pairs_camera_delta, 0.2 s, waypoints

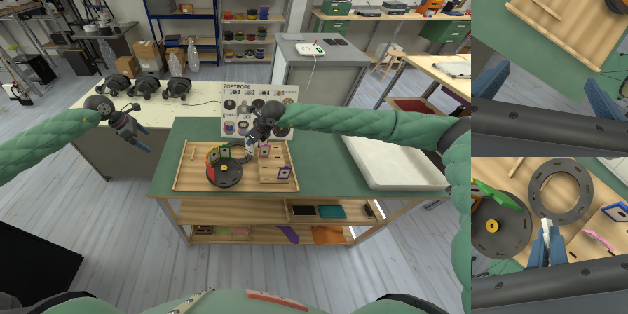R 64 -66 816, -33 41 85, 63 -58 52, 5. L -386 -71 797, 41 48 78, 37 70 -62, 110. Base. Head 0 48. Camera 743, 0 -66 -75

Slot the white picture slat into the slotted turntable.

R: position x=-36 y=+4 z=-3 rotation rx=+0.4 ry=+4.7 rz=+5.2 grip=-5 | L: position x=+0 y=+0 z=+0 | base forward=+0 left=+0 turn_left=+0.0 | head pan=+0.0 tilt=-0.1
